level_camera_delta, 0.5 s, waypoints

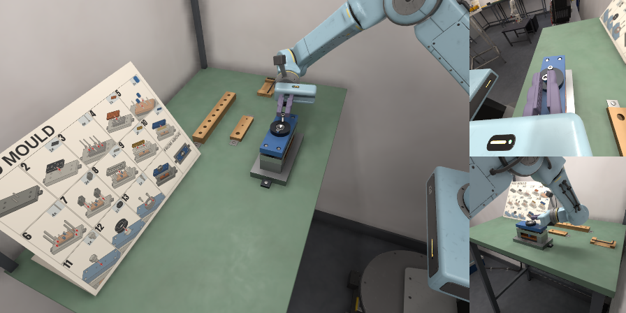R 91 434 577, -24 15 -96, -97 0 25, 9. Camera 570, -5 71 70, 100 6 0

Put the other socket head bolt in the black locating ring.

R500511500500500500492
